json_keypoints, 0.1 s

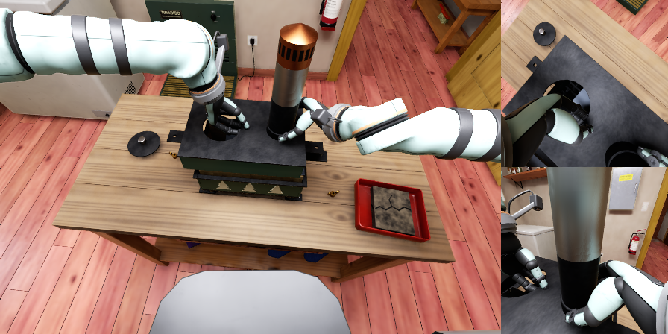R 456 -73 219, 7 69 -72, 100 -9 0, 51, tips 11 8 105, 20 72 106, 4 72 105. L 464 6 207, -8 -81 -58, -5 -58 81, 0, tips 13 -38 102, 21 -49 107, 6 -48 106. Base. Camera 121 -1 600, 52 0 -85, -1 -100 0
{"right": {"points": [448.2, -155.7, 305.2, 420.5, -69.6, 218.6, 491.6, -76.0, 218.9], "thumb": [11.1, 8.3, 104.6], "index": [19.5, 72.4, 105.5], "middle": [4.3, 72.2, 105.2]}, "left": {"points": [473.7, 103.5, 277.1, 463.2, 0.6, 215.4, 464.2, 12.2, 199.2], "thumb": [13.0, -38.4, 101.7], "index": [20.7, -48.7, 106.5], "middle": [6.1, -47.7, 106.3]}, "base": [0.0, 0.0, 0.000]}

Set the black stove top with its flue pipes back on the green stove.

{"right": {"points": [447.2, -158.3, 308.5, 427.2, -72.7, 222.1, 483.4, -77.8, 222.4], "thumb": [17.7, 39.4, 97.6], "index": [19.0, 55.8, 103.5], "middle": [4.5, 57.5, 102.5]}, "left": {"points": [472.8, 100.7, 281.1, 462.4, -1.8, 218.8, 463.6, 9.9, 202.6], "thumb": [17.1, -64.4, 85.2], "index": [15.1, -25.2, 95.6], "middle": [3.6, -29.2, 95.0]}, "base": [0.0, -0.1, 0.000]}
